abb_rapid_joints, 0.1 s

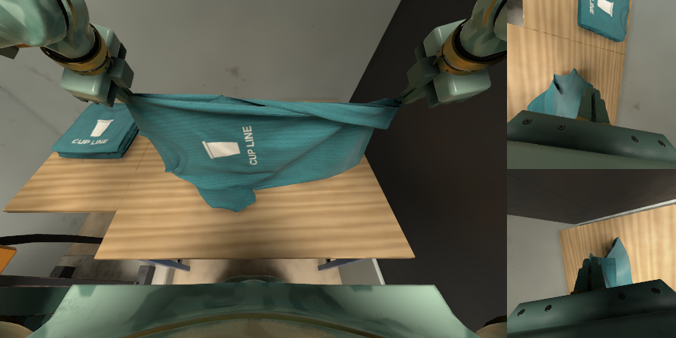R joints 111 65 -82 124 115 -123 3, 483 -334 357, 50 -24 -83, -87 -13 -48, 3. L joints 114 56 -87 124 117 -126 14, 488 279 354, 50 25 -83, 87 -14 47, 4. Torso joints 318. Base. Head 0 55. Camera 146 0 563, 57 0 -82, 0 -100 0
T_ROB_R: MoveAbsJ [111.2,65.5,-82.3,124.3,114.9,-123.4,3.4], vmax, fine, tool0;
T_ROB_R: g_MoveTo 3.3;
T_ROB_L: MoveAbsJ [114.5,55.8,-87.0,123.9,117.3,-125.5,13.7], vmax, fine, tool0;
T_ROB_L: g_MoveTo 3.7;
Set_torso [318.5];
Set_base [0.0,0.0,0.0];
Set_head [0.0,54.9];

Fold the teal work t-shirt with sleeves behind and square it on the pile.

T_ROB_R: MoveAbsJ [104.5,64.3,-81.2,120.4,105.2,-115.7,-2.1], vmax, fine, tool0;
T_ROB_R: g_MoveTo 0.0;
T_ROB_L: MoveAbsJ [104.7,54.7,-82.2,120.1,108.0,-121.9,9.2], vmax, fine, tool0;
T_ROB_L: g_MoveTo 0.0;
Set_torso [319.6];
